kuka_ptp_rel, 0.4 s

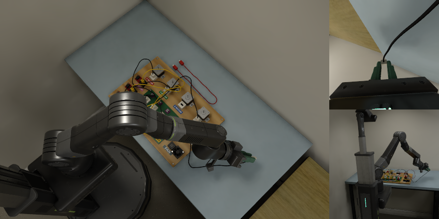R joints 40 52 75 69 -6 71, 578 -491 98, 56 -60 -57, 26 78 -57, 16. Torso joints 430. Base. Camera 230 -498 1237, 20 32 -93, 74 -67 -7

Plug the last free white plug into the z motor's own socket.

PTP_REL {A1 -4.56, A2 -4.94, A3 7.93, A4 -13.55, A5 -0.81, A6 -7.99}
GRIP(0.0)
